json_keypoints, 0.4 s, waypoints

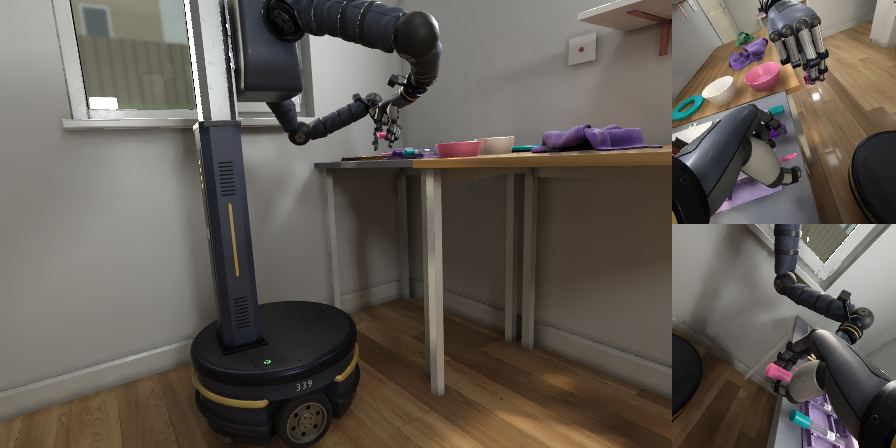R 389 -93 870, -6 33 -94, -18 93 33, 15, tips 15 30 125, 25 58 126, 7 60 125, -10 43 56, -22 42 51. L 462 29 833, -31 -16 -94, -24 97 -9, 36, tips 15 -12 124, 15 -83 125, 6 -43 75, -10 -40 66, -22 -40 59. Base. Camera -304 -1181 807, 41 89 -17, 90 -43 -6
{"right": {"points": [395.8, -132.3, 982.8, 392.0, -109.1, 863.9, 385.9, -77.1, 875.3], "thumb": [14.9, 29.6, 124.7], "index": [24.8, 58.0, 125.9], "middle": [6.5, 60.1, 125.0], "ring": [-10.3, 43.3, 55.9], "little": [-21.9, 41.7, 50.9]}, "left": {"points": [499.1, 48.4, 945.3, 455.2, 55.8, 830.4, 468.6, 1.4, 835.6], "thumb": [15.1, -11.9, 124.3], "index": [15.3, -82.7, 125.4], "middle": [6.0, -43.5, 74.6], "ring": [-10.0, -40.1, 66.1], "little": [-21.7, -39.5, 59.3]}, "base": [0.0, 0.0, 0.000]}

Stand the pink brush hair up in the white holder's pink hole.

{"right": {"points": [395.9, -132.4, 982.8, 390.8, -102.5, 866.2, 387.3, -84.0, 872.8], "thumb": [17.6, 43.5, 120.4], "index": [23.0, 50.6, 123.0], "middle": [6.0, 55.3, 123.0], "ring": [-10.8, 43.7, 55.3], "little": [-21.4, 41.3, 51.2]}, "left": {"points": [499.2, 49.3, 922.1, 457.6, 45.7, 808.2, 466.2, 12.1, 811.5], "thumb": [15.0, -26.1, 124.3], "index": [15.4, -66.1, 125.5], "middle": [6.2, -44.1, 75.3], "ring": [-10.0, -40.1, 65.9], "little": [-21.5, -39.5, 59.3]}}
